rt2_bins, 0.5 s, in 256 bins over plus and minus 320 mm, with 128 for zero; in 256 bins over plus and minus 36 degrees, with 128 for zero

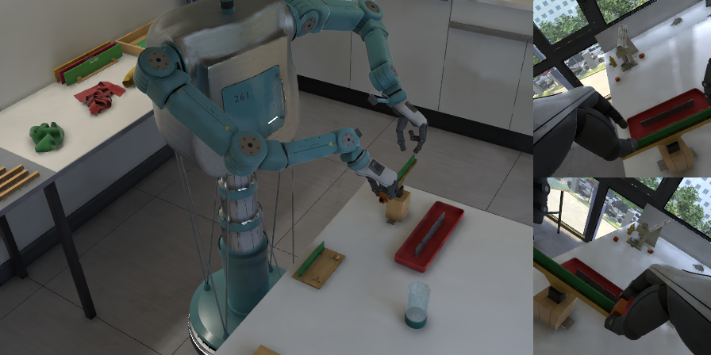R 440 193 152, -4 23 -97, 95 30 3, 12, tips 17 26 124, 17 61 126, 7 45 62. L 387 356 209, 14 -23 -96, -92 -39 -5, 11, tips 15 -28 124, 15 -65 125, 7 -43 74. Base. Camera 1324 -913 1263, -63 49 -60, 64 76 -5

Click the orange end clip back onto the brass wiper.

0 126 126 141 128 128 128 191 128 123 128 128 135 128 128 128 130 121 126 135 128 128 128 225 128 128 128 128 128 128 128 128 128 128 128 128
